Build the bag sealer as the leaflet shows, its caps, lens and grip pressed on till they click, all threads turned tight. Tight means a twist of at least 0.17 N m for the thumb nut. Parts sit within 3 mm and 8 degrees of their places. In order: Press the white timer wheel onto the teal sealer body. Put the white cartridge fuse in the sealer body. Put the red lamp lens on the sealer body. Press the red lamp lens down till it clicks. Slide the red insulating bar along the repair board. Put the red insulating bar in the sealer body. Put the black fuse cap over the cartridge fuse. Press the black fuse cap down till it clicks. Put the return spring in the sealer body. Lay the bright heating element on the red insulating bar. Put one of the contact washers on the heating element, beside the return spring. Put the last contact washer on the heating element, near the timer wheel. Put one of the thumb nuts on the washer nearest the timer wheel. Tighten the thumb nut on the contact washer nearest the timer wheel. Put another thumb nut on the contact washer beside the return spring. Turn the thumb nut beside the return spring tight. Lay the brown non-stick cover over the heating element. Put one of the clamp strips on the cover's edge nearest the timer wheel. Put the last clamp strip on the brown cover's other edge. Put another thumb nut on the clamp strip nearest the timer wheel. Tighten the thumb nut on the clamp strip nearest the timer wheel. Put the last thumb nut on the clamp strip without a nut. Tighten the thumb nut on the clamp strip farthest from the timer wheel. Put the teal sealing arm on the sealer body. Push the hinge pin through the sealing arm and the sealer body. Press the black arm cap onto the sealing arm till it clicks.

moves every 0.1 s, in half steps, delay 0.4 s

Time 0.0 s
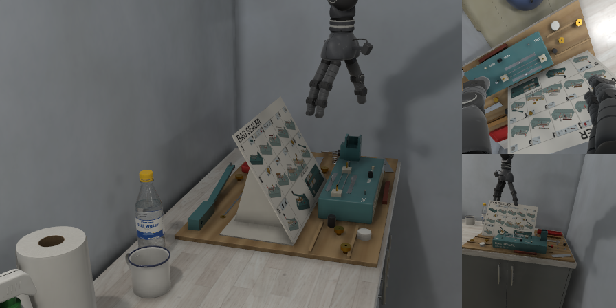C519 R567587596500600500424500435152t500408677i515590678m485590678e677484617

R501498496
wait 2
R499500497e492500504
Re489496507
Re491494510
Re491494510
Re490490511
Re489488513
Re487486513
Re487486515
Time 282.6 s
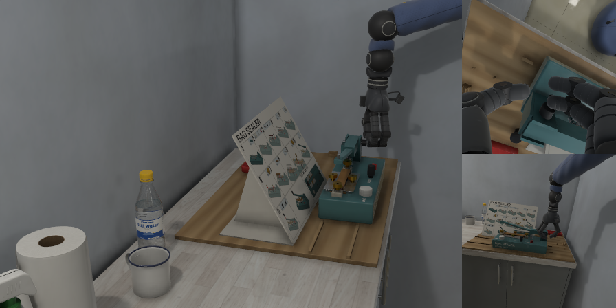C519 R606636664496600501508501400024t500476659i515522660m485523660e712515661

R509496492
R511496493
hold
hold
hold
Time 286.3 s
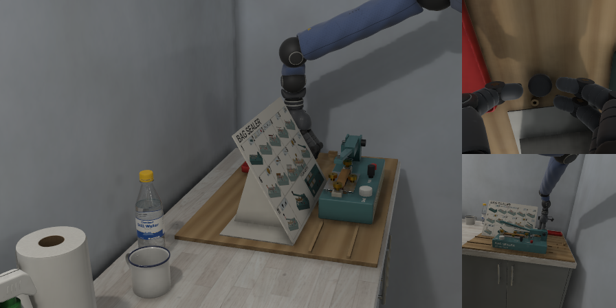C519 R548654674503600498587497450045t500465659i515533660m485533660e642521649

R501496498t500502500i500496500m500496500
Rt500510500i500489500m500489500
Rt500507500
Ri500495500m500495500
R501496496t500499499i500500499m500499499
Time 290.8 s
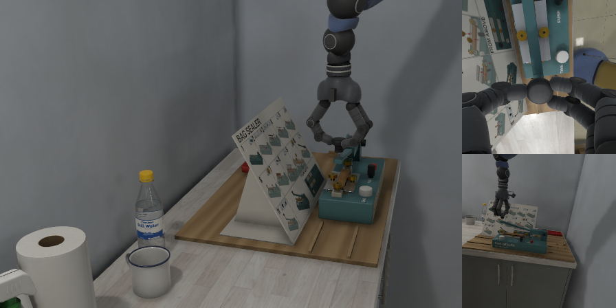C519 R567613591503600498587497450028t500473659i515524660m485523660e650487645

R501504496
R501506496503500499500
R501508496
R501508496
R501506496
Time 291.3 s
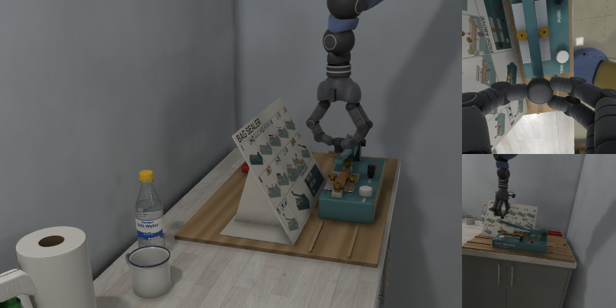C519 R567613591503600498587497450028t500473659i515524660m485523660e650487645

R501506496
R503508497
R501506498
hold
hold
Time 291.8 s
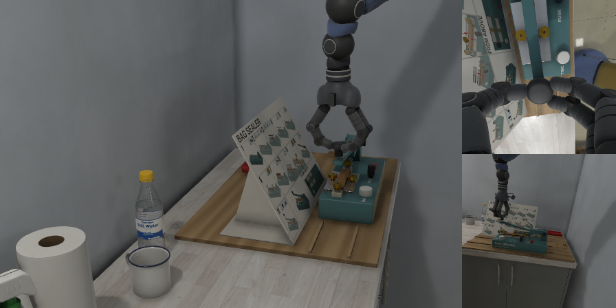C519 R567616591503600499587497450028t500473659i515524660m485523660e649488645

hold
R501506498t500509496i500492497m500492497
R501514498t500513494i500488495m500489495
R501520498t500514494m500488495
R501524498t500514494i500487495m500488495
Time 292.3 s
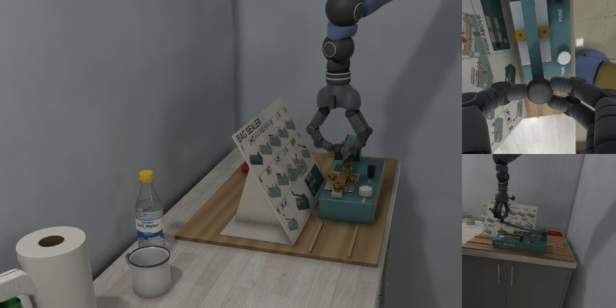C519 R567617591503600499587497450028t500473659i515524660m485523660e648490645

R503528499t500515493i500487495m500487495
R502532501t500516493i500486495m500486495
R502534501t500517493i500485495m500486495
R502536501
hold
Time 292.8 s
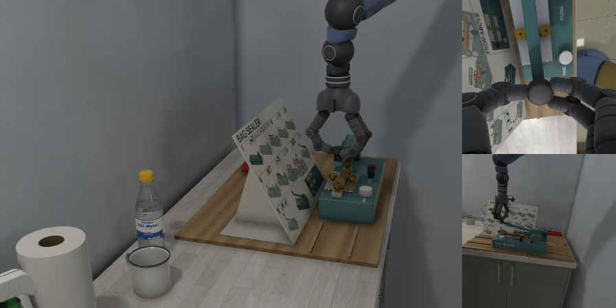C519 R567619590503600499587497450026t500474657i515523659m485523659e647491645

R504532499t500516495
R504522499i500485497e501508503
R504510499
R504498499
R504490499
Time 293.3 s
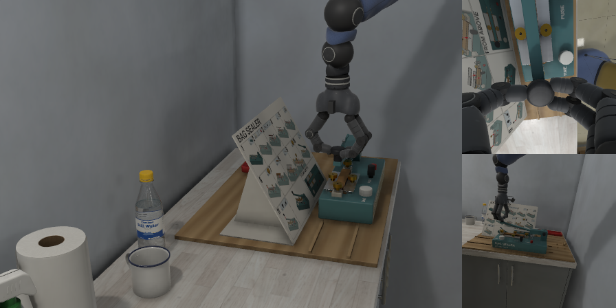C519 R566620590503600499587497450026t500474654i515523656m485523657e647492646

R504488499
R503488497
hold
Rt500516493i500486494
R501496496t500515493i500487494m500487494
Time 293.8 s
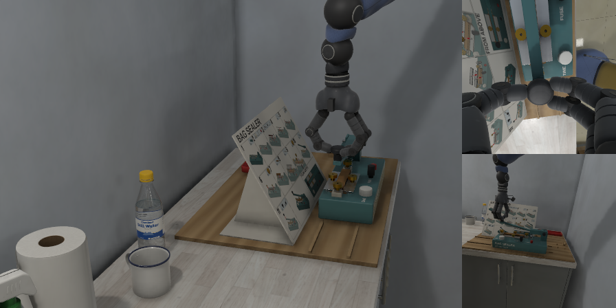C519 R566618591504600499587496450026t500474657i515523659m485523659e648490645

Rm500488495
Rt500511495i500491496m500491496
Rt500504499i500497499m500497499
Rt500499500i500501500m500501500
Rt500498500i500502500m500502500
Rt500497500i500503500m500503500
Rt500496500i500504500m500504500
Rt500492501i500508500m500509500
Rt500495500m500507500
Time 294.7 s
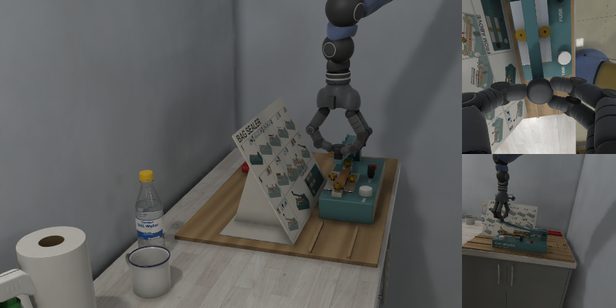C519 R567617591503600499587497450030t500472658i515525660m485524660e648490645

Ri500504500
hold
R501496498t500501500
R501480496
R504460495t500498503i500505505m500505505
R513436492t500493509i500506508m500506508e526466498
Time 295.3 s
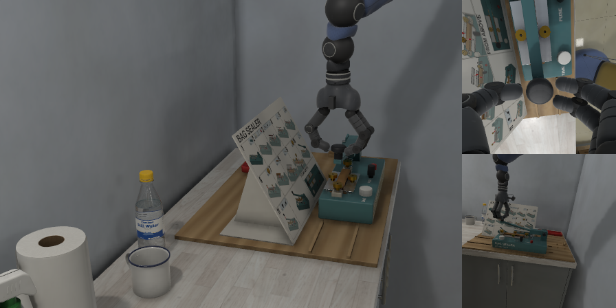C519 R567617591503600499587497450045t500465658i515533660m485533660e648490645

R525420487t500494508i500507508m500507508e537456497
R535412484e544456500
R542416482t500498502e547456499
R546434482e547442490
R547456480t500500499e544446489
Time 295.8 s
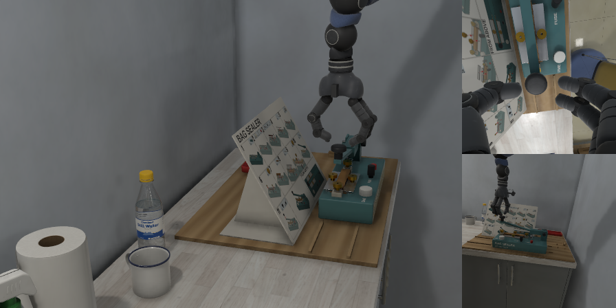C519 R568610590503600499587497450052t500463662i515537665m485537665e651485645

R540476482t500501499e532476498
R530488487t500499500e525496506
R517496493t500499501e513502504
hold
hold
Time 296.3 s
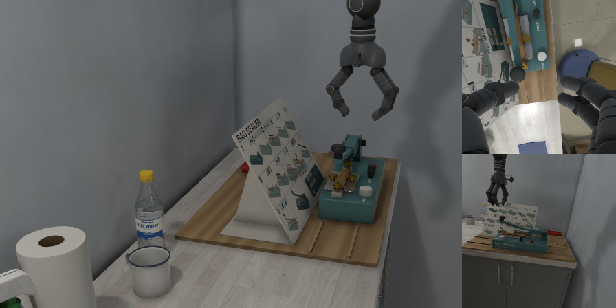C519 R579591586503600499587498450060t500458668i515541669m485541669e664470643

hold
hold
hold
hold
hold
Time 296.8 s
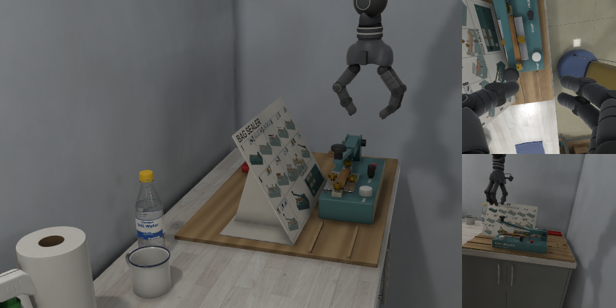C519 R584590585503600499587497450061t500458668i515541669m485541669e666469643

hold
hold
hold
hold
hold
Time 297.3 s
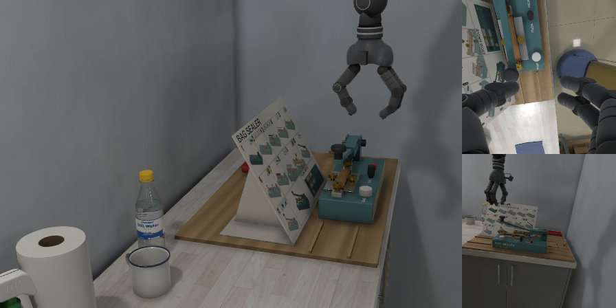C519 R584590585503600499587497450061t500458668i515541669m485541669e666469643

hold
hold
hold
hold
hold
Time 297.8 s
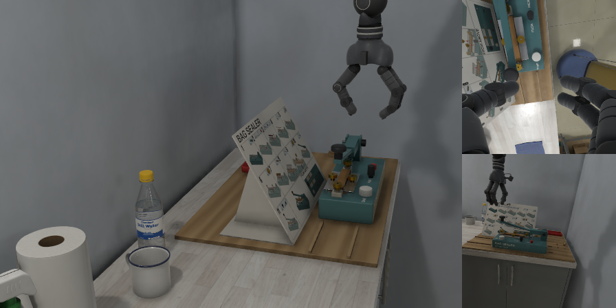C519 R584590585503600499587497450061t500458668i515541669m485541669e666469643

done
